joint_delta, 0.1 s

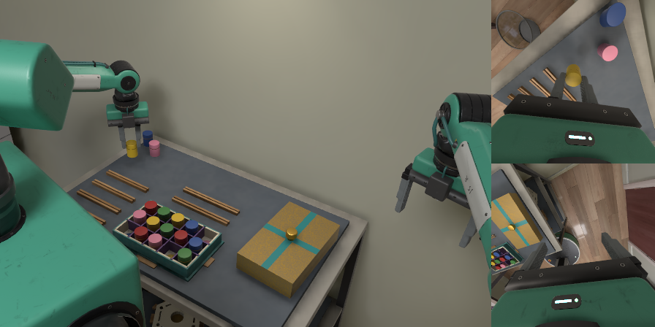R joints 102 46 -86 86 -82 103 -139, 647 -300 316, 0 0 -100, 0 -100 0, 110. L joints 91 71 -102 88 90 -79 -105, 579 536 100, 1 0 -100, 85 -53 1, 30. Torso joints 618. Base. Camera -39 -472 858, 61 55 -58, 70 -72 5

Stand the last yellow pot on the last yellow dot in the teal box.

R500500500499500500500500 L528508504569501467559490 T499 B500500500
